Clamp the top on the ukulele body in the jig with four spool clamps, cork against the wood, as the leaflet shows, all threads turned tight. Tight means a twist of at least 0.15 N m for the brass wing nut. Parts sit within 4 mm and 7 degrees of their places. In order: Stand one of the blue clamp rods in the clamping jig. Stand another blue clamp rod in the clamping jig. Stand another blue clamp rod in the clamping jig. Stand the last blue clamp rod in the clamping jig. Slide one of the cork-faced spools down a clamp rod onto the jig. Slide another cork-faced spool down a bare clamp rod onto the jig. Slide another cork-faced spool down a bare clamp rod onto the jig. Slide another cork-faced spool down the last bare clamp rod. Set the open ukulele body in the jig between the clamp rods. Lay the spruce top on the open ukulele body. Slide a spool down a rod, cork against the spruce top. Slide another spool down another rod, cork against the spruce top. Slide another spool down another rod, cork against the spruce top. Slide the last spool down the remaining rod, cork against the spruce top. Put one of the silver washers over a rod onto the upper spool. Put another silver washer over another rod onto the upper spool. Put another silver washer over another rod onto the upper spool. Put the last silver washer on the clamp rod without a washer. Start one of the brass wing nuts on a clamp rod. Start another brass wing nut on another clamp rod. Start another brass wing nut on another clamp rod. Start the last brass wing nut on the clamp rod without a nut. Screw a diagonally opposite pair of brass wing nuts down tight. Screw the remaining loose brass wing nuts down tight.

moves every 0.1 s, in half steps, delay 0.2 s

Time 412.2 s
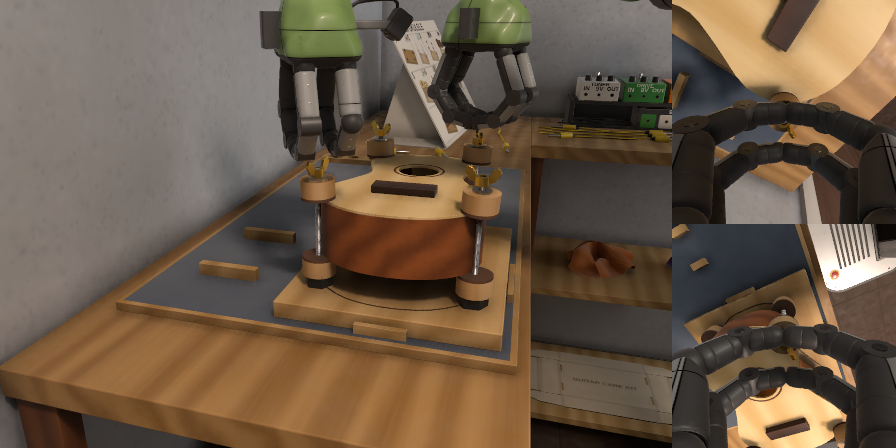C520 R543533423500600500583500445000t518493630i518506630m482508630r482494630e614489447 L497534388500600500537500407000t518506630i518496629m482494631r482505630e570484367

R502498499501382502500r500502499e500498500 L502498501500382500500i500500499m500503498r500498498e502490499
R502498501500382500500e498502501 L502498499500382500500t500500499e500496500
R502498501500384500500 L502498499501384502500
R502498499500382500500 L502498499501382502500t500499500
R502506499500408500500 L504506501500408500500m500503498
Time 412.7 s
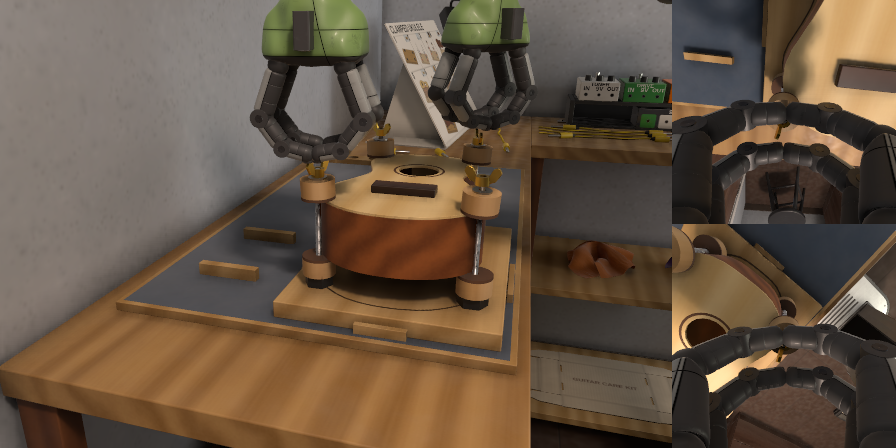C520 R543534423500600500588500547000t518493630i518506630m482508630r482494630e615487447 L497534388500600500599500488000t518508630i518494629m482494631r482506630e570481367

R502522501500454500500 L504520501500454500500i500502500
R502524501501512502500 L502524501500512500500r500498499
R502512499501570502500 L500512500500570500500
R502502499498606501500 L500502500500606500500i500502499r500498498
R502500499498618501500 L502500499500618500500t500497498i500504498m500505497r500495497
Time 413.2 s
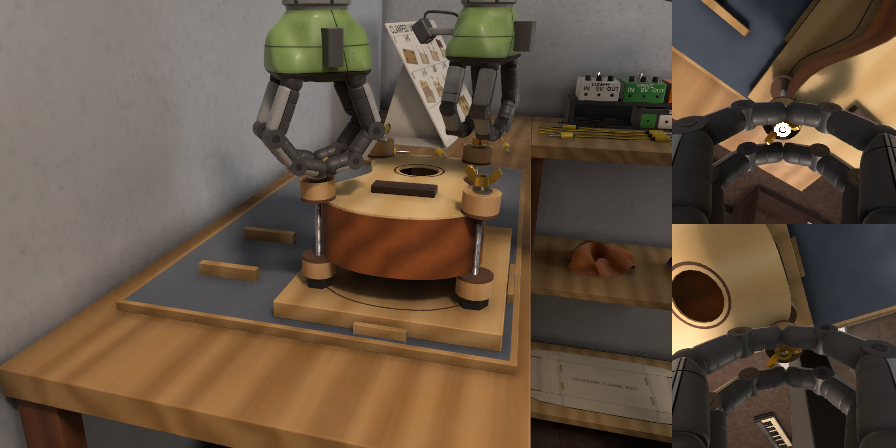C520 R543537423500600500563500578000t518493630i518506630m482508630r482494630e615486447 L497538388500600500596500528000t518508630i518494630m482494631r482506630e571480366

R502500501500618500500r500502499 L504498499500620500500t500495497i500507496m500509495r500491495
R502500499500618500500 L502498499500618500500t500493496i500509494m500511493r500489494
R502500499500618500500 L502498499500618500500
R502500499499620498500e496510499 L502500501500618500500e496526501
R502500499499620498500 L502500501500618500500m500511494
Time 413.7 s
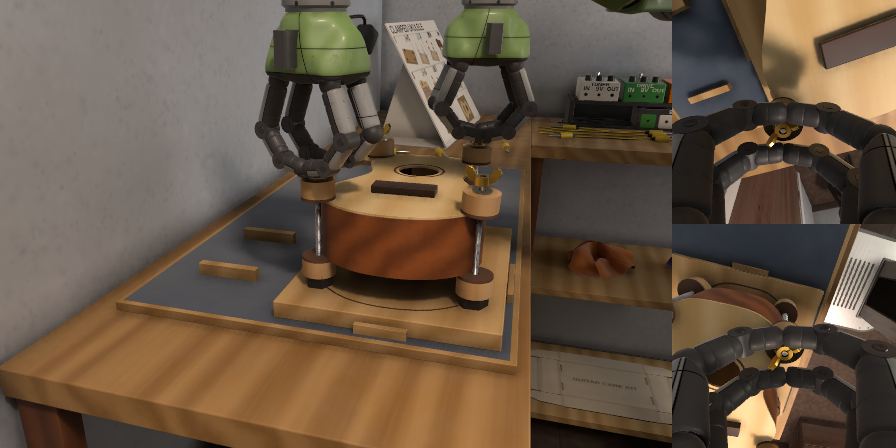C520 R543537423499600500599500484000t518493630i518506630m482508630r482495630e615492447 L497538388500600500572500430000t518507630i518495629m482494630r482505630e570484367

R502500501500618500500r500503499 L502498501500618500500i500509495r500489494
R502498501500618500500i500498499 L502498499500618500500
R502500499500618500500 L502500499500620500500m500512494
R502500499500618500500e496502499 L502498501500618500500
R502500499500618500500 L502498501500618500500
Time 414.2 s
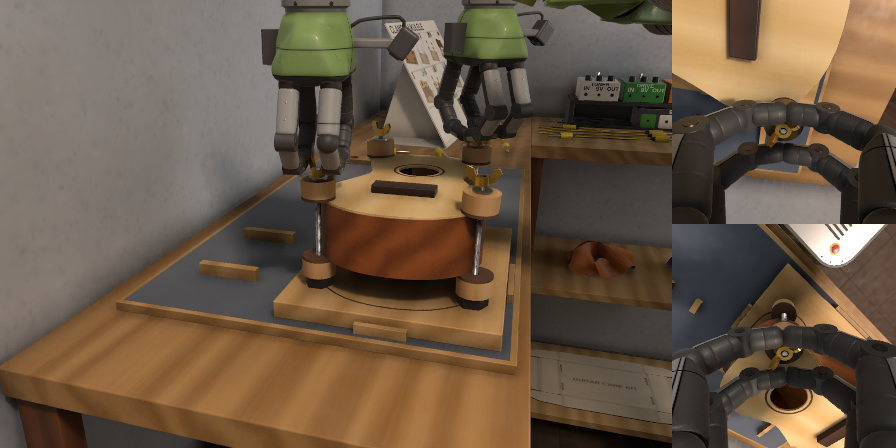C520 R543537423500600500532500405000t518493630i518506630m482508630r482495630e614496447 L497538388500600500472500404000t519506630i518495629m482495630r482505630e570489367

R502500499499618498500e498498501 L502500499500618500500r500488494
R502500499500618500500e498498501 L502500499498618501500e496510501
R502500501500592500500 L502500499501594502500
R502498499500548500500 L504500499500548500500
Rr500502499 L502498499500514500500
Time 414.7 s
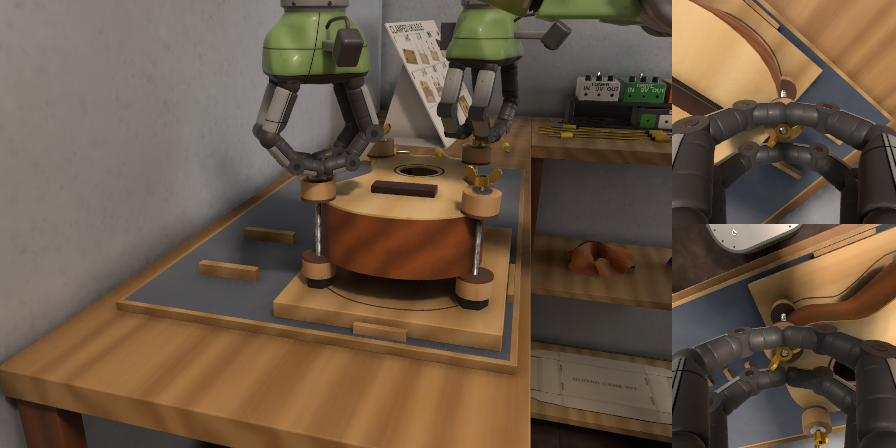C520 R543537423500600500434500425000t518493630i518506630m482508630r482495630e613497446 L497538388500600500403500477000t519506630i518495629m482495631r482505631e568493367

Lt500495497i500507496m500510494r500490494
Li500508495m500511493r500489493
Li500507496m500510494r500490494
Li500508495m500511493r500489493
Lt500494497i500509495m500512493r500488493
Lt500495497i500507496m500510494r500490494
Lt500496498i500506497m500509495r500491495
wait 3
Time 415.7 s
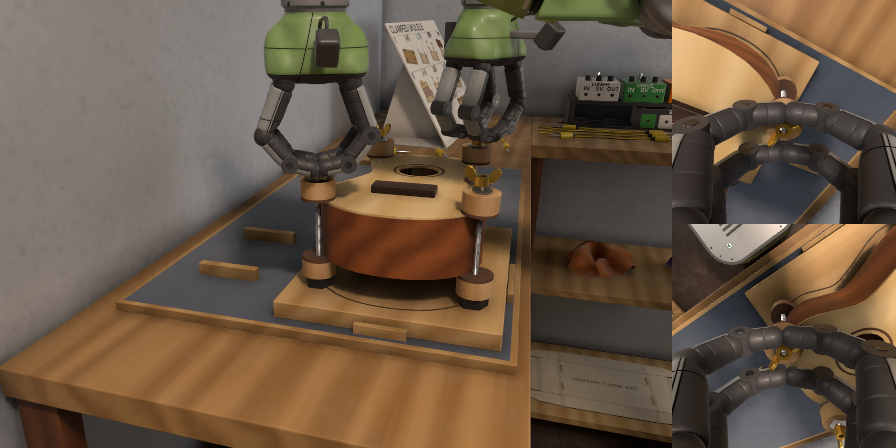C520 R543537423500600500425500433000t518493630i518506630m482508630r482495630e613498446 L497538388500600500401500489000t519507630i518495630m482495631r482505631e568493367

hold
R502492501498454501500 L502492499500452500500e496506501
R502486501498406501500 L502486499500404500500
R502482501501384502500 L502482499500384500500
R502484499501382502500 L504482501500382500500t500495497i500508496m500511494r500490494
R502488499500382500500 L504486501500382500500i500509495m500512493r500489494
R502494501500382500500e504470501 L502494501500382500500t500494496m500512492r500488493e502486499
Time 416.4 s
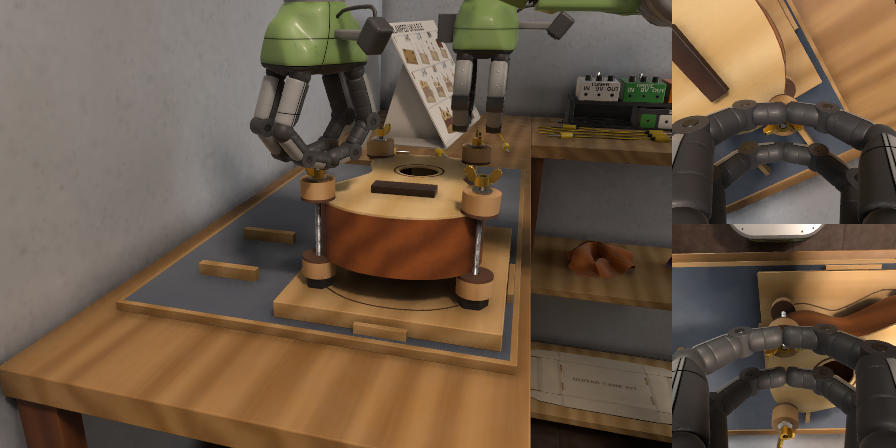C520 R543534423500600500481500402000t518493630i518506630m482508630r482495630e614494447 L496535388500600500428500431000t519507630i518495630m482495631r482505631e568492367

R502498501501382502500 L502500499500382500500
R502500499501382502500 L500498500500382500500
R502500499501382502500e502490499 L502500499500382500500e500488500
R502498499500382500500 L502498499500382500500t500499499i500503498m500505496r500495497
R502500501500382500500e498502499 L504498501500382500500t500500499i500501499m500503497r500497498
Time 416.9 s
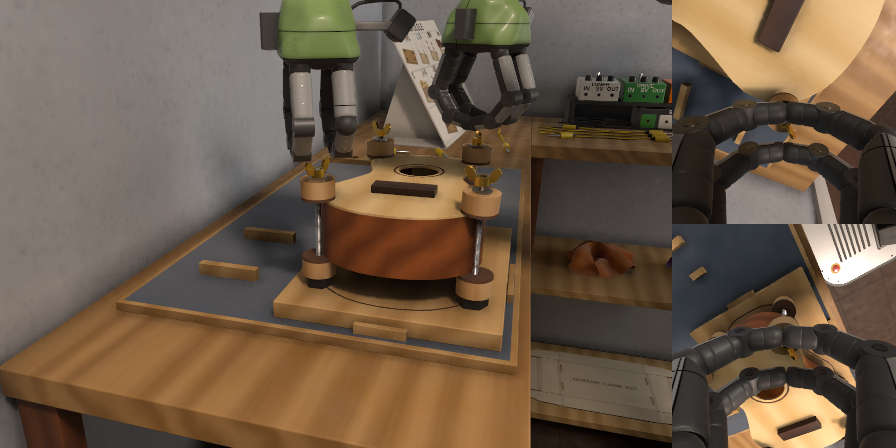C520 R543534423500600499584500445000t518493630i518506630m482508630r482495630e615487447 L496534388500600500537500407000t519506630i518496630m482495631r482505631e569486367

R502500501501382502500 L502498501500382500500t500500499i500500499
R502498499501382502500e500508500 L502498499501382502500r500497498
R502498499501382502500 L502498499501382502500m500503498r500497498
R502500499500382500500e500498500 L502500499500382500500e502490499
R502500501500390500500 L502500499500390500500r500498498
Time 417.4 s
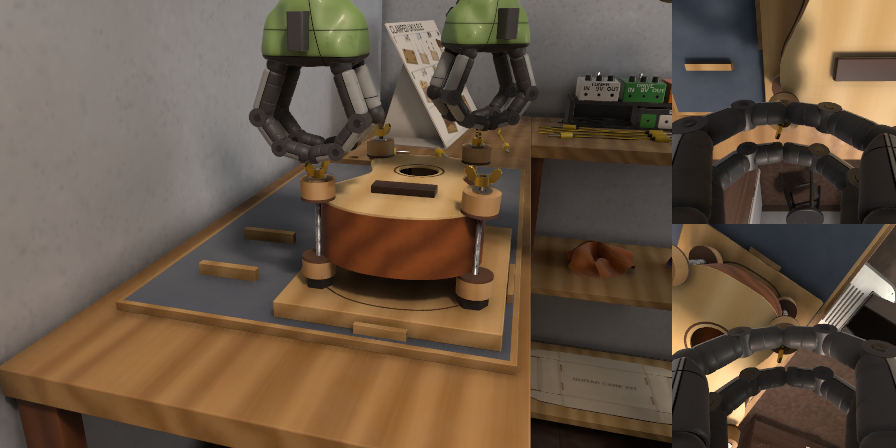C520 R543534423500600500588500547000t518493630i518506630m482508630r482495630e615487447 L497534388500600500599500488000t519508630i518494629m482494631r482506631e570481366

R502514501500430500500 L502512501500428500500
R502524499501480502500 L502524501500478500500e502498499
R502520499501538502500e502510501 L502520499500538500500e502506499
R502506499500582500500e498514501 L502506499501582502500i500502499e500504500
R504500501500604500500 L502498499501602502500
